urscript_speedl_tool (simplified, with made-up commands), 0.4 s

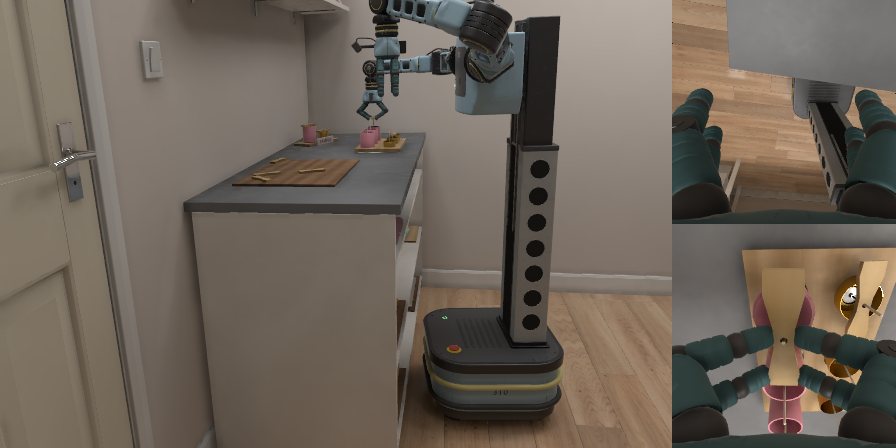R 149 250 2473, 0 100 0, 98 0 -19, 10, tips 19 -13 109, 19 13 109, -19 17 109, -19 -18 109. L 133 76 1550, 0 100 0, 6 0 100, 112, tips 19 66 131, 19 -66 131, -19 -66 131, -19 66 131. Base. Camera 1171, -1 27 96, 100 4 0

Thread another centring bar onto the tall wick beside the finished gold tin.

right: speedl(in_tool([-0.001, 0.000, 0.061, 0.00, 0.00, 0.00]), a=5)
right: rq_move(255)
right: set_thumb([0.000, 0.000, 0.000])
right: set_index([0.000, 0.000, 0.000])
right: set_middle([0.000, 0.000, 0.000])
right: set_ring([0.000, 0.000, 0.000])
left: speedl(in_tool([0.000, 0.000, 0.000, 0.00, 0.00, 0.00]), a=5)
left: rq_move(0)
left: set_thumb([0.000, 0.000, 0.000])
left: set_index([0.000, 0.000, 0.000])
left: set_middle([0.000, 0.000, 0.000])
left: set_ring([0.000, 0.000, 0.000])
set_base([0.000, 0.000, 0.000])
